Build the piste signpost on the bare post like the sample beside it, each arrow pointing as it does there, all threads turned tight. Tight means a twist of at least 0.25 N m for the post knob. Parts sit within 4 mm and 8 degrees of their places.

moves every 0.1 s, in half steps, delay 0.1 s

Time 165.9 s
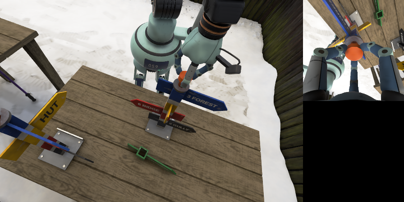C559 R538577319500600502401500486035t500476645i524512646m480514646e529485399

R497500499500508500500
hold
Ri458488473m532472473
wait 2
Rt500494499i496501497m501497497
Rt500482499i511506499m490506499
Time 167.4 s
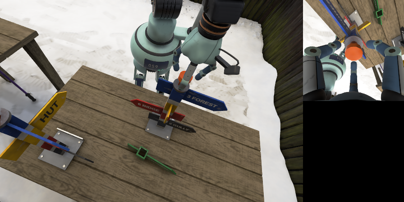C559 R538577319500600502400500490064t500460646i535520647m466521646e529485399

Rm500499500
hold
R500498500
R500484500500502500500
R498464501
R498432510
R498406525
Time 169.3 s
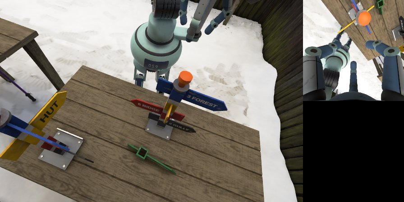C559 R536550337500600502400500491064t500460646i535520647m466520646e526481422

hold
hold
hold
hold
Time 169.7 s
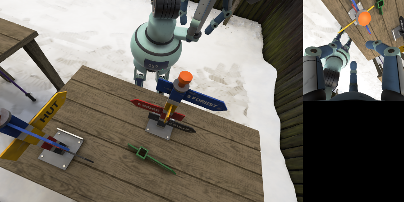C559 R536550337500600502400500491064t500460646i535520647m466520646e526481422

done
